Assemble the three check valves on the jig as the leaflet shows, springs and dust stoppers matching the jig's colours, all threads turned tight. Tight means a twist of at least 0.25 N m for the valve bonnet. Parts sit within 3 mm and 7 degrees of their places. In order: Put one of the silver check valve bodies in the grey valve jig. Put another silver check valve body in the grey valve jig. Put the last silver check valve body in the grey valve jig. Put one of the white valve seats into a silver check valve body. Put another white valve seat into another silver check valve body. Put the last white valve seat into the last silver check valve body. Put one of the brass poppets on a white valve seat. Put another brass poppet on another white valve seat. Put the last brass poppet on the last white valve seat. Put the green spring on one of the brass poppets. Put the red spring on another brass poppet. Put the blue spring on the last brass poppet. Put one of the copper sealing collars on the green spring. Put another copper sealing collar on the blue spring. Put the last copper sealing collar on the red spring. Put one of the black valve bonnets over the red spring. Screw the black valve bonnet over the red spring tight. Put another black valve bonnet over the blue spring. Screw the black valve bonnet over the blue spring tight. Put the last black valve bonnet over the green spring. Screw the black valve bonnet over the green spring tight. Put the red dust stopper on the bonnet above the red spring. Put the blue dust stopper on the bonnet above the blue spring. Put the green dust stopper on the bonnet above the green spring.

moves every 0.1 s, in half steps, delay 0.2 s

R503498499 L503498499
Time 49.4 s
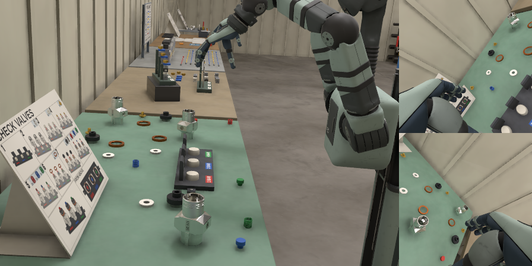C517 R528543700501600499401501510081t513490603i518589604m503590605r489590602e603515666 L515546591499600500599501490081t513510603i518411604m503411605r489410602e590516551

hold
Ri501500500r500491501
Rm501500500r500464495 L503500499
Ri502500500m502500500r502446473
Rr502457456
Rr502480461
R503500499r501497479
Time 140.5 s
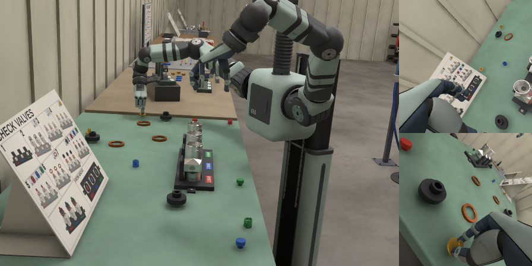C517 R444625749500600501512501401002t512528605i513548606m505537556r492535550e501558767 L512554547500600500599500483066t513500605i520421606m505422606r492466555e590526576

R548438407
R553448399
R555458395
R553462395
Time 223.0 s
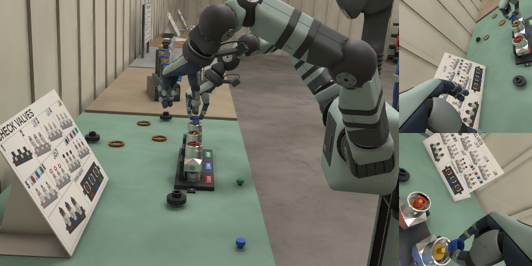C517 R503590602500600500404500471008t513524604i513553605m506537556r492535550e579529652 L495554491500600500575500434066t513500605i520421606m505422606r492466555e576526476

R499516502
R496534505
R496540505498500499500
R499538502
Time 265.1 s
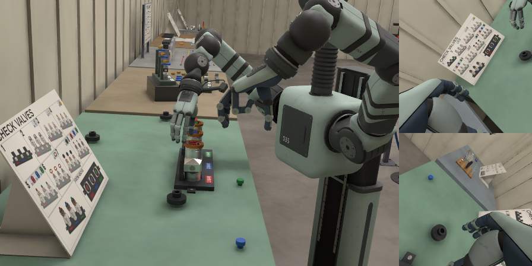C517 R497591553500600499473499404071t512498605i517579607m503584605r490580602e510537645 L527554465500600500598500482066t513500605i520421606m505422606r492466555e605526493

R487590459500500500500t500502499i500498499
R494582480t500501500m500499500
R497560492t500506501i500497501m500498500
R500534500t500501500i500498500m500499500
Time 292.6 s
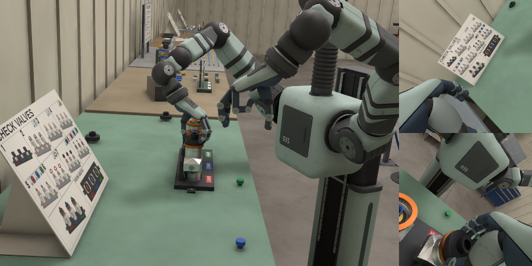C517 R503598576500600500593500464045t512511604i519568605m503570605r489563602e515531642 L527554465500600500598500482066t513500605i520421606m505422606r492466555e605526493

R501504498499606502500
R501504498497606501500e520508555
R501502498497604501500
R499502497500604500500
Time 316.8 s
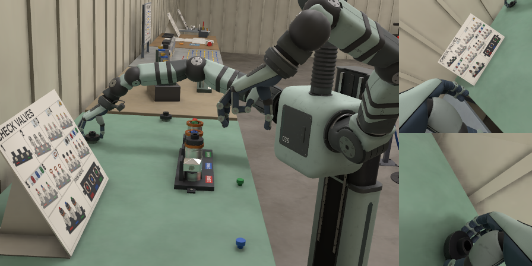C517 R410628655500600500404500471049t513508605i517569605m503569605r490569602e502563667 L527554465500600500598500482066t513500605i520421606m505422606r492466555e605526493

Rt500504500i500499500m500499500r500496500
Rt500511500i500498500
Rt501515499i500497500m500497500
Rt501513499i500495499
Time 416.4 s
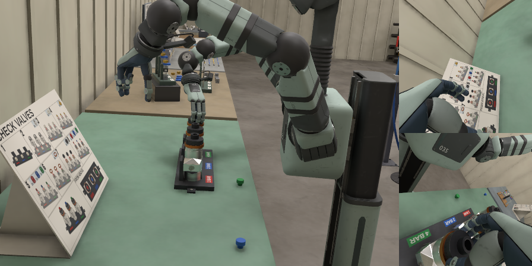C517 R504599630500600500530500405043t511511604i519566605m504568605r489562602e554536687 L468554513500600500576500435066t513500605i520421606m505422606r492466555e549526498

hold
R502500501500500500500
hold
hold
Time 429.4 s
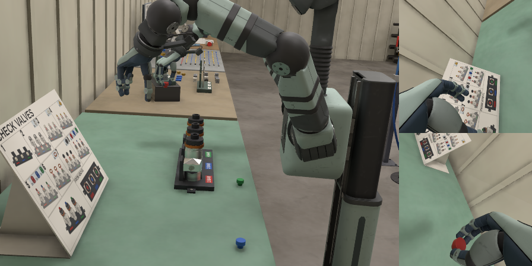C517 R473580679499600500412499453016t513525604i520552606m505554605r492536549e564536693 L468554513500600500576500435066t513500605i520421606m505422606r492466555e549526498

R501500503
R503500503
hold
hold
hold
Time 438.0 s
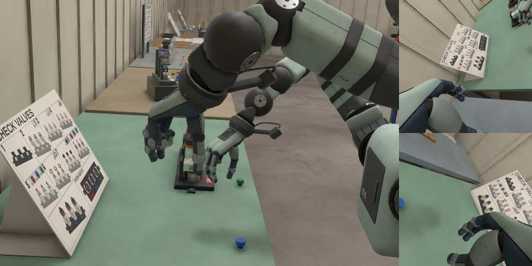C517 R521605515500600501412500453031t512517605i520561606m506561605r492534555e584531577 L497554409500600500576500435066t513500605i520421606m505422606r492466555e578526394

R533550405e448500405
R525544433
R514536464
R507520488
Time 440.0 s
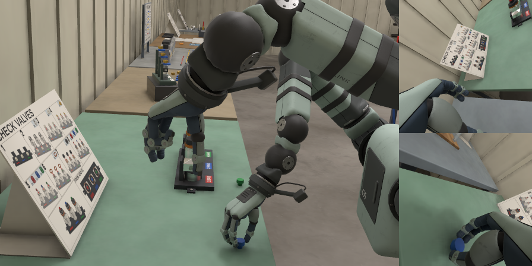C517 R531629485499600500412499452020t512523605i520554606m505556605r492534555e565534548 L497554409500600500576500435066t513500605i520421606m505422606r492466555e578526394

Rm500495500
hold
Rt501509498i499494499m500499499
Rr500500498
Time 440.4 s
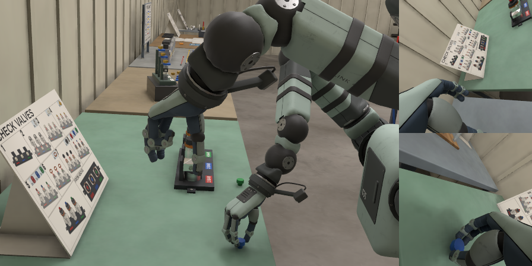C517 R531628485499600500412499452017t512522605i521551606m505552606r492534555e565534548 L497554409500600500576500435066t513500605i520421606m505422606r492466555e578526394

hold
R502500501m500498499r500500497
hold
hold
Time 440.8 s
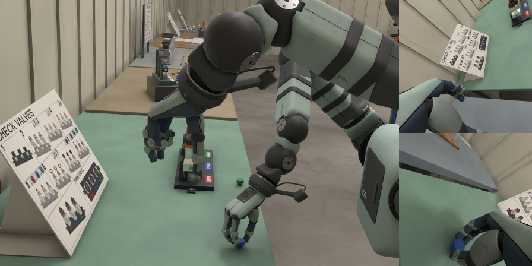C517 R531628485499600500412499452015t512524605i521551606m505552605r492534554e565534548 L497554409500600500576500435066t513500605i520421606m505422606r492466555e578526394

R503480503r500501498
R501458507
R496434529
R489416554t502508498
R484414576i499494498r500500499e558486591
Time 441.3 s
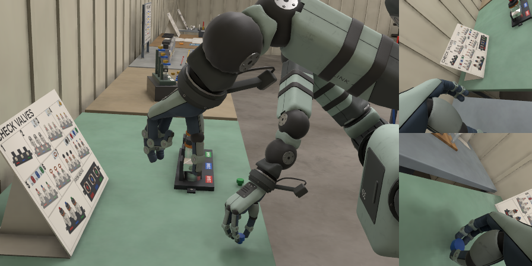C517 R531624486499600500412499452015t512524605i521551606m505552605r492535551e567531549 L497554409500600500576500435066t513500605i520421606m505422606r492466555e578526394

R480422590m500497499e557500593
R478430595501502498500t501508498e558508587
R477436597e556512575
R475442601t502509498i498494498
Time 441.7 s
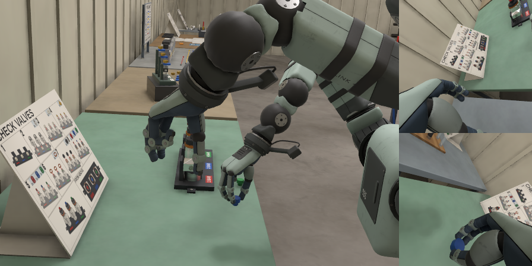C517 R527607501499600499412499452015t512524605i521551606m505552605r492535550e580528568 L497554409500600500576500435066t513500605i520421606m505422606r492466555e578526394

R476446603500500500500r500501499
R476450608
R474454609
R474458609501500498500
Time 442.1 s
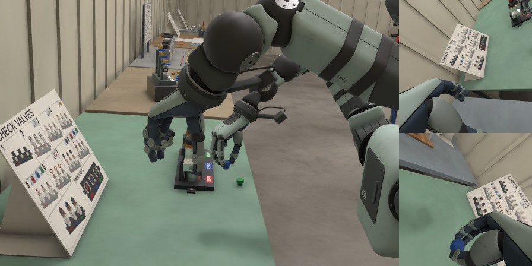C517 R522594523499600500412499453015t512524605i521550606m505552605r492535550e592531583 L497554409500600500576500435066t513500605i520421606m505422606r492466555e578526394

R474462609
R473466611
R475470611
R474474613
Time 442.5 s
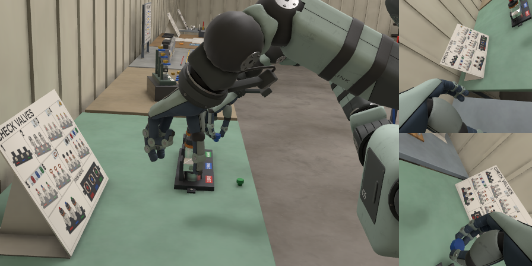C517 R516584547500600499412500452015t512524605i521551606m505552605r492536549e599535590 L497554409500600500576500435066t513500605i520421606m505422606r492466555e578526394

R474480613
R472486612
R472492612
R472502612
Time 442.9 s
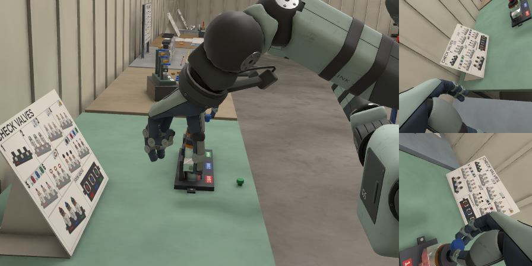C517 R510579572500600499412500452015t512524605i521551606m505552605r492536549e599536591 L497554409500600500576500435066t513500605i520421606m505422606r492466555e578526394

R476512603
R483522573
R491524540
R499514517
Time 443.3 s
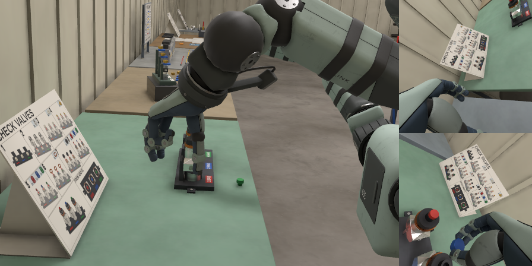C517 R503580597500600500412500452015t512524605i521551606m505552605r492536549e590537588 L497554409500600500576500435066t513500605i520421606m505422606r492466555e578526394

hold
hold
hold
R501500498
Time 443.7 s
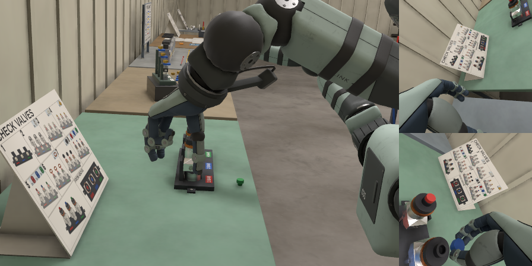C517 R502583602500600500412500452015t512524605i521551606m505552605r492536549e588540589 L497554410500600500576500435066t513500605i520421606m505422606r492466555e578526394

hold
hold
R502500496
hold
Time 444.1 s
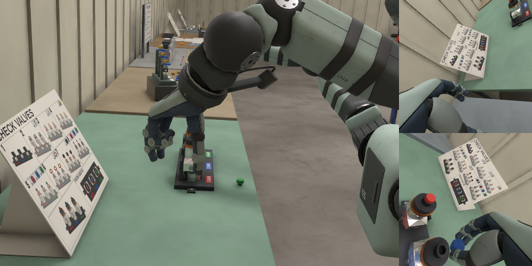C517 R502583602500600500412500453015t512524605i521551606m505552605r492536549e588540589 L497554409500600500576500435066t513500605i520421606m505422606r492466555e578526394

hold
R503498499
hold
R503506499t500509498
R503520499
R504532500499500502500
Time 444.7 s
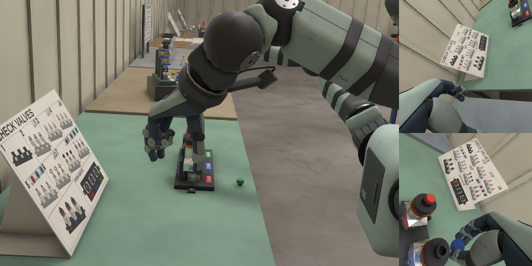C517 R502584602500600500412500453015t512524605i521551606m505552605r492536549e588540589 L497554409500600500576500435066t513500605i520421606m505422606r492466555e578526394

R504532500
R503526499
R503522497e495518511
R503514497e494514508
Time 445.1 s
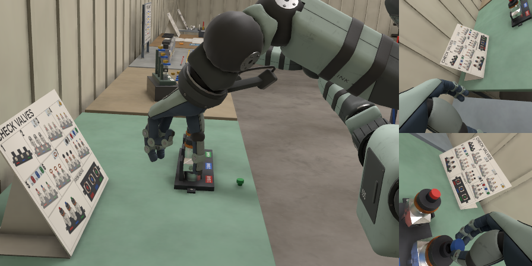C517 R502589602499600500412499453015t511524605i520550606m505552605r492536549e589542591 L497554409500600500576500435066t513500605i520421606m505422606r492466555e578526394

hold
Rt503509498i499495499
R503500499
hold
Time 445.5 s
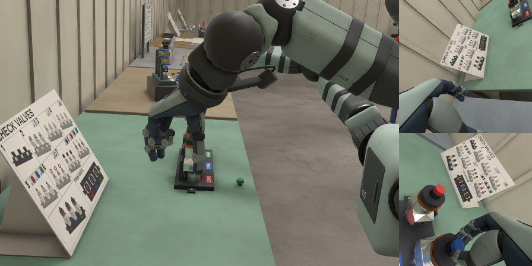C517 R502593602499600500412499453015t511523605i520550606m505552605r492536549e589545593 L497554409500600500576500435066t513500605i520421606m505422606r492466555e578526394

Rt501505499i499497499m500499499
Rt499500500i500500499m500500501
Rt499499500i500501500m500501500
Ri500501500m500501500
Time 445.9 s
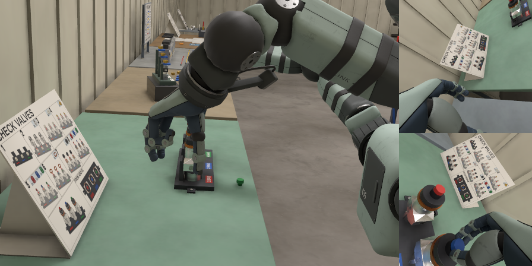C517 R502593602499600500412499453015t512523605i521551606m505552605r492536549e589545593 L497554409500600500576500435066t513500605i520421606m505422606r492466555e578526394

Rt500499500i500501500m500502500
Ri500501500m500502500
Rt500495500i500505500m500505500
Rt501494500i499509500m500507500r500499503
Rt501496499i499507499m500505500r500499504
Rt501500499r500499505
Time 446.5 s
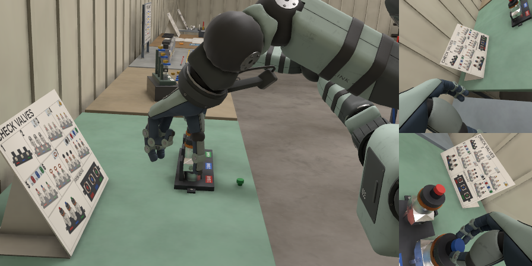C517 R502593602499600500412499453021t511520605i521553606m505555605r492536549e589545593 L497554409500600500576500435066t513500605i520421606m505422606r492466555e578526394

Rr500499504
hold
hold
hold
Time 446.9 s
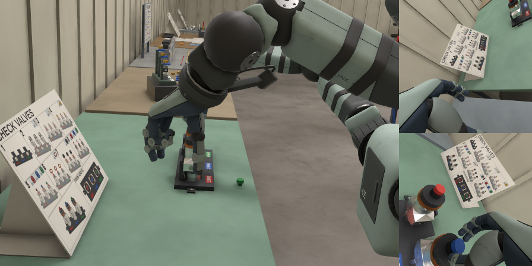C517 R502593602499600500412499453030t512517604i520560605m505560605r492534554e589545593 L497554409500600500576500435066t513500605i520421606m505422606r492466555e578526394

hold
hold
R503496499
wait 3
R503484499
R509470495500498500500i500501500m500501500
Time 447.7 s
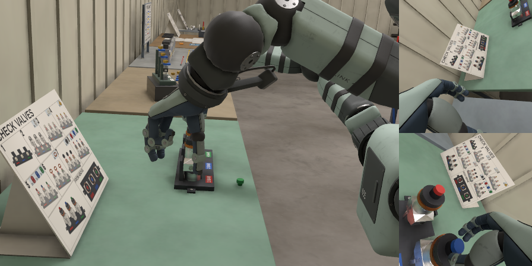C517 R502593602499600500412499453030t512518604i520560605m505560605r492534555e589544593 L497554409500600500576500435066t513500605i520421606m505422606r492466555e578526394

R532466477500492500500
R556472457500486500500
R574496445500482500500
R581526442501480498500
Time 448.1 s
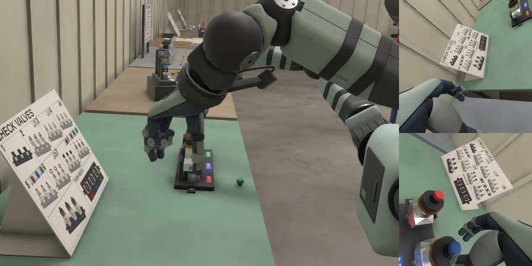C517 R505588600499600500413499450030t512518604i520561605m505561605r492534555e592542593 L496554409500600500576500435066t513500605i520421606m505422606r492466555e578526394

R577550444499478497500
R572562446499478497500e547560543
R566572450501480498500e533582545
R560578454500480500500e524586539
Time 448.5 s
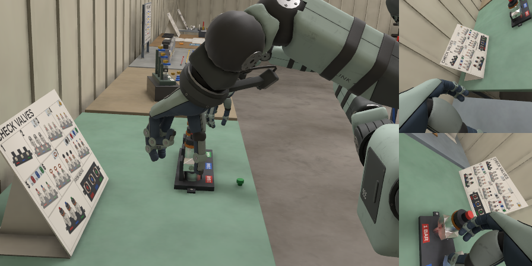C517 R521592588499600500422499438031t512518604i520561605m505561605r492534555e607545600 L497554409500600500576500435066t513500605i520421606m505422606r492466555e578526394

R553582460498480499500e517584531
R545580467501482498500e510576522
R529564480501486498500
R516542489500490500500
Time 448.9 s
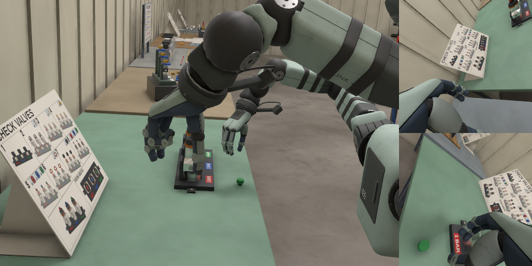C517 R534609577500600500432500427031t512518604i520561605m505561605r492534555e614564609 L497554410500600500576500435066t513500605i520421606m505422606r492466555e578526394

R507520494
hold
hold
hold
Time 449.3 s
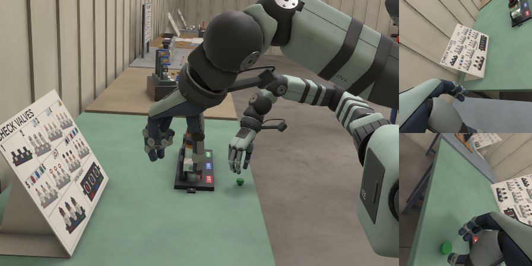C517 R538620575500600500438500422031t512518604i520561605m505561605r492534555e615571610 L497554410500600500576500435066t513500605i520421606m505422606r492466555e578526394

R501516498497500501500
R501534498
R501540498497500501500
R501534498
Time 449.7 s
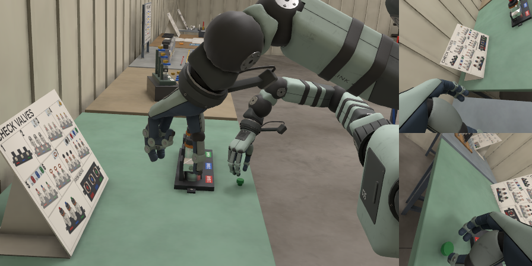C517 R538623574500600499438499422031t512518604i520561605m505561605r492534555e615572610 L497554409500600500576500435066t513500605i520421606m505422606r492466555e578526394

R503520497
hold
hold
Rt500501500i500499500m500498500
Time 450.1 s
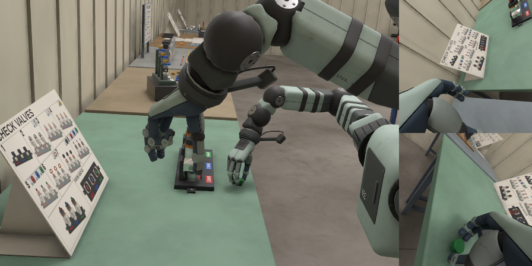C517 R538629574500600498438498422031t512518604i520561605m505561605r492534555e616574611 L497554410500600500576500435066t513500605i520421606m505422606r492466555e578526394

Rt500504500i500495500m500495500
Rm500495500
Rt500504500i500495500m500495500
Rt500503500i500495500m500494500
Rt500503500i500495500m500495500
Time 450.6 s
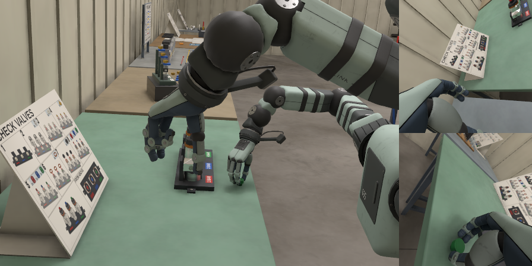C517 R538629574499600498438498422023t512521604i520557605m505556605r492534555e616575611 L497554409500600500576500435066t513500605i520421606m505422606r492466555e578526394

Rt500503500i500495500m500494500
Rt500499500i500495500m500500499
Rt500501500i500499500m500498499
Rt501507498i500499499m500497498r500500499
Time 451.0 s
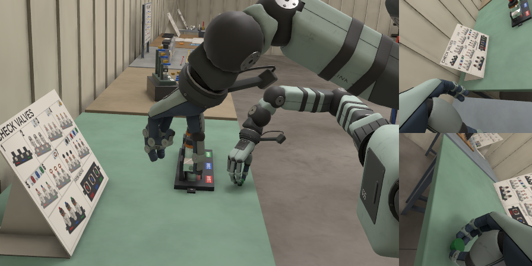C517 R538628574499600498438498422017t512522605i520552606m506552606r492534555e616575611 L497554409500600500576500435066t513500605i520421606m505422606r492466555e578526394

Rr500500497
Rt501506499
Ri499498499
Ri499497499m499496499r500501498
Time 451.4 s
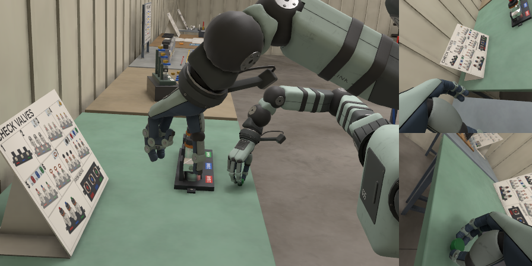C517 R538628574499600498438498422016t513523604i520552605m506552605r492534553e616575611 L497554409500600500576500435066t513500605i520421606m505422606r492466555e578526394

Rt500505499
R502496501
R502480501500502500500m500497499r500500499
R499458502500506500500t500506499
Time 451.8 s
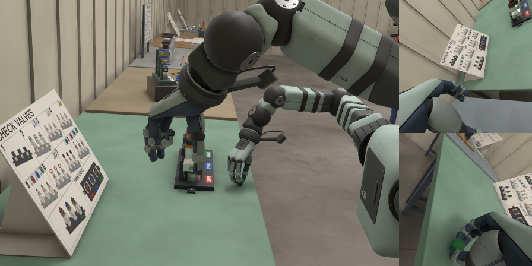C517 R538628574499600498438498422016t513523604i520552605m505551605r492535551e616575611 L497554409500600500576500435066t513500605i520421606m505422606r492466555e578526394

R491430516502520501500
R482406531502534501500e493474495
R471400546500540500500t499506499e486460492
R463408560501540498500e477448488
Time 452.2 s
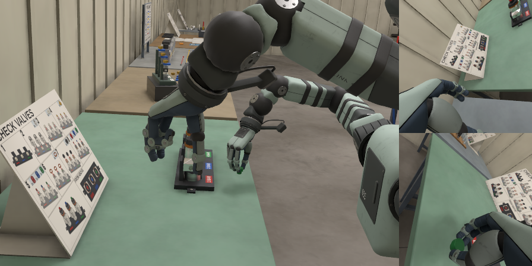C517 R536617577499600499429499429016t513523605i520552605m505551605r492535550e616573610 L497554410500600500576500435066t513500605i520421606m505422606r492466555e578526394

R456414570501540498500t499507499m500496499r500501499
R452424575500540500500t500507498
R449432580502540501500
R447440586503542499500m500496498
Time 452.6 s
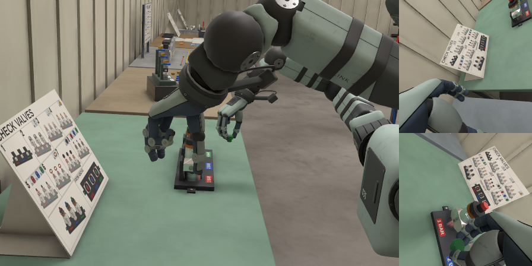C517 R527597591500600499411499454016t512523605i520552605m505551606r492535550e612562608 L497554409500600500576500435066t513500605i520421606m505422606r492466555e578526394

R442450590503542499500
R441462594502540501500
R440476596502540501500
R442488592502538501500e401482441
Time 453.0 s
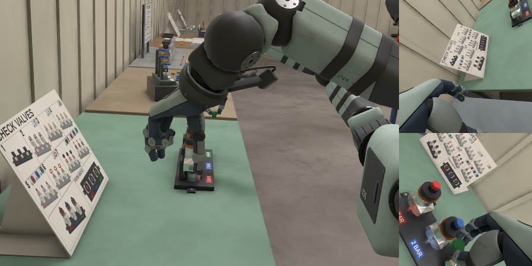C517 R514585610500600499401500483016t512523604i520552605m505551605r492536549e602549601 L497554409500600500576500435066t513500605i520421606m505422606r492466555e578526394

R456496570502530501500e415498449
R473500545502520501500e439510464
R488502521e466512483
R499500506502502501500e487506494
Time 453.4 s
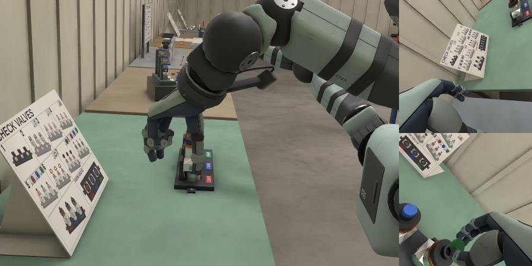C517 R503583628500600499400500508016t512523604i520552605m505551605r492536549e583545590 L496554409500600500576500435066t513500605i520421606m505422606r492466555e578526394

Re496502498
hold
R503502499
R502516501502500501500
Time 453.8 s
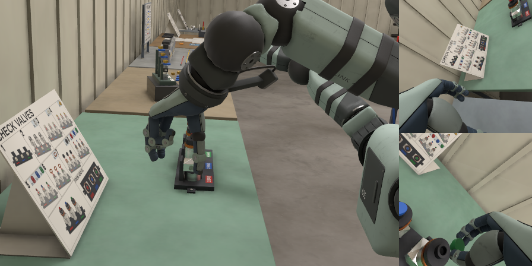C517 R502583630500600499401500511016t512523604i520552605m505551605r492536549e579546588 L497554409500600500576500435066t513500605i520421606m505422606r492466555e578526394

R502530501504500502500
R504534502
R504532500501500503500
R503526499
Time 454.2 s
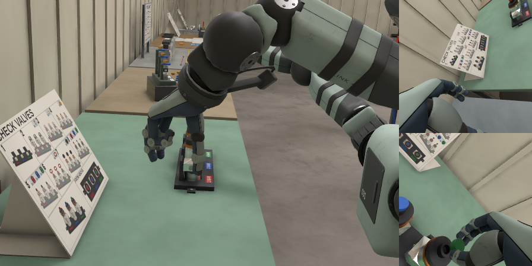C517 R502588630499600501401499511016t512523604i520552605m505551605r492536549e582547590 L497554409500600500576500435066t513500605i520421606m505422606r492466555e578526394

R501518498
hold
R503504499
hold
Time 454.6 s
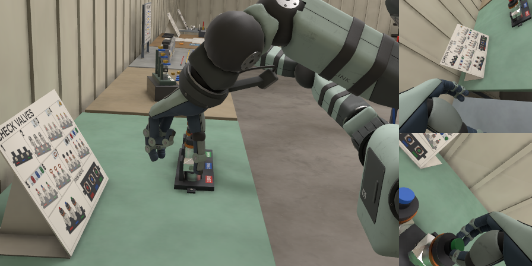C517 R502593630499600501401498511016t513523604i520552605m505551605r492536549e585550594 L497554409500600500576500435066t513500605i520421606m505422606r492466555e578526394

hold
Rt500505499i500498500m500497499
Rt500502500i500499500m500499500
Rt500499500i500501500m500501500
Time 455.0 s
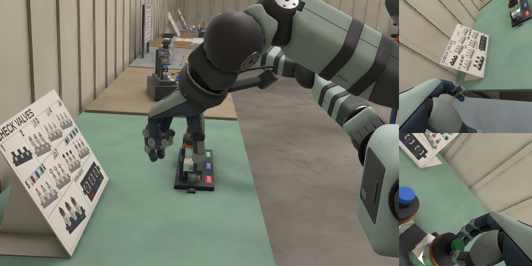C517 R502593630498600501401498511016t513523604i520552605m505551605r492536549e586550595 L497554409500600500576500435066t513500605i520421606m505422606r492466555e578526394

hold
Rt500499500i500501500m500501500
Rt500499500i500502500m500502500
Rt500497500i500503500m500504500
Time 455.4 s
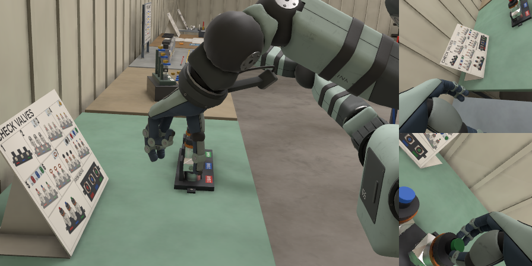C517 R502593630498600501401498511018t513521604i520553605m505551605r492536549e586550595 L497554409500600500576500435066t513500605i520421606m505422606r492466555e578526394

Rt500495500i500506500m500508500r500499502
Rt500497500r500499504
Rt500499500i500504500r500499504
Rt500501500r500499504
